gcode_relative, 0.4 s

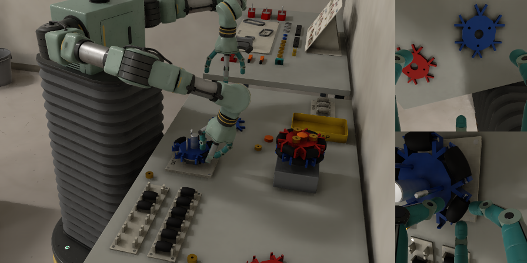R 527 -60 887, -34 4 -94, 92 -16 -35, 34, tips 0 -34 146, 18 10 147, -18 11 147. L 361 284 999, 0 -1 -100, 55 -84 1, 139, tips 0 78 147, 67 -39 146, -67 -39 147. Base. Camera 1157 -1076 1651, -48 72 -50, 82 57 2

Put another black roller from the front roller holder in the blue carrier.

T1 G91 G1 X3.1 Y-9.3 Z35.8 A-0.9 B-1.2 C-2.0 S34.3
T2 G91 G1 X0.0 Y0.0 Z0.0 A0.0 B0.0 C0.0 S138.8
